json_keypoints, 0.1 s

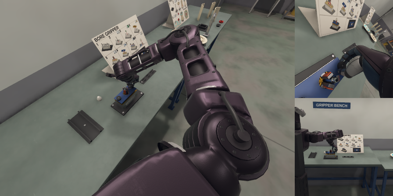R 517 -226 98, -6 8 -99, 59 -80 -10, 18, tips 10 23 104, 20 53 105, 4 54 105, -8 34 52, -18 33 47. Base. Camera 109 -43 611, 45 -33 -83, -60 -80 0
{"arm": {"points": [524.2, -236.0, 217.5, 505.6, -210.5, 100.2, 528.4, -241.2, 96.2], "thumb": [10.2, 22.7, 104.1], "index": [19.6, 53.1, 104.8], "middle": [3.9, 54.1, 104.8], "ring": [-7.9, 33.5, 52.5], "little": [-17.7, 33.2, 47.0]}, "base": [0.0, 0.0, 0.000]}

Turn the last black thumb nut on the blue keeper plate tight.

{"arm": {"points": [524.1, -237.3, 217.7, 509.5, -217.7, 99.6, 523.3, -236.4, 97.1], "thumb": [16.7, 52.3, 91.2], "index": [17.5, 39.0, 99.2], "middle": [4.1, 39.6, 97.9], "ring": [-7.9, 33.6, 51.0], "little": [-17.7, 33.2, 45.0]}, "base": [0.0, 0.1, 0.000]}
